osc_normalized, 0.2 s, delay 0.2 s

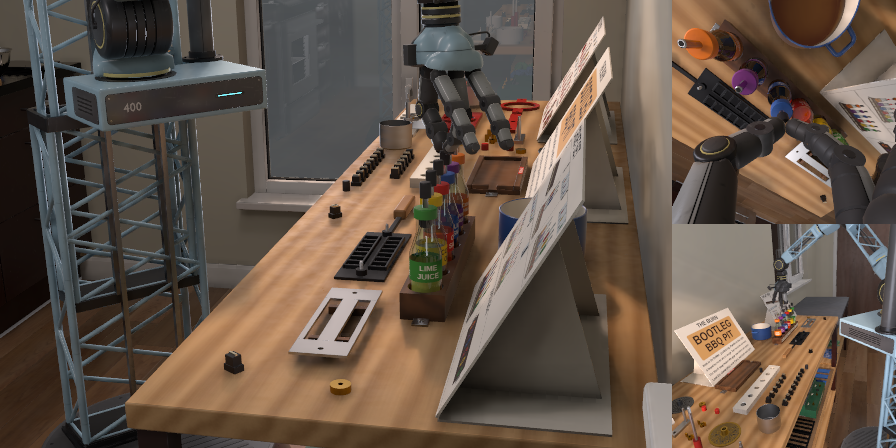R 751 227 211, 6 -1 -100, 99 -12 6, 0, tips 0 -10 174, 30 119 162, 0 11 177, -30 121 160. Base. Camera 1930 -724 546, -81 51 -30, 54 84 -3

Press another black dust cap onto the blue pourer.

[-0.005, -0.003, 0.076, 0.000, 0.000, 0.000, 1.00, 0.000, -0.030, 0.011, 0.000, 0.018, -0.013, 0.000, 0.042, 0.014, 0.000, 0.000, 0.000, 0.000, 0.000, 0.000]
